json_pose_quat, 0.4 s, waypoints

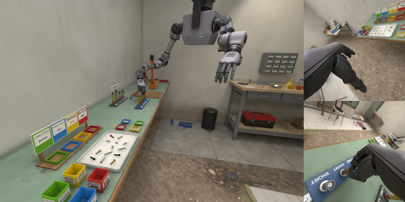R 398 -348 92, 0 -2 -100, 52 85 -1, 24, tips 15 27 125, 22 66 125, 5 66 125, -11 40 66, -27 38 59. L 592 424 353, 0 0 -100, -100 0 0, 96, tips 15 12 123, 26 -105 124, 5 -106 125, -16 -106 122, -40 -102 103. Base. Camera 1387 642 464, -72 -63 -31, -66 75 2
{"right": {"position": [0.398, -0.348, 0.092], "rotation": [0.004, 0.271, 0.963, -0.007], "gripper": 0.024, "thumb": [0.015, 0.027, 0.125], "index": [0.022, 0.066, 0.125], "middle": [0.005, 0.066, 0.125], "ring": [-0.011, 0.040, 0.066], "little": [-0.027, 0.038, 0.059]}, "left": {"position": [0.592, 0.424, 0.353], "rotation": [0.000, 0.707, -0.707, 0.000], "gripper": 0.096, "thumb": [0.015, 0.012, 0.123], "index": [0.026, -0.105, 0.124], "middle": [0.005, -0.106, 0.125], "ring": [-0.016, -0.106, 0.122], "little": [-0.040, -0.102, 0.103]}, "base": [0.000, 0.000, 0.000]}

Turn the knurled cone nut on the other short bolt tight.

{"right": {"position": [0.400, -0.347, 0.094], "rotation": [0.001, -0.172, 0.985, -0.001], "thumb": [0.015, 0.028, 0.125], "ring": [-0.012, 0.041, 0.066]}, "left": {"position": [0.592, 0.425, 0.353]}}
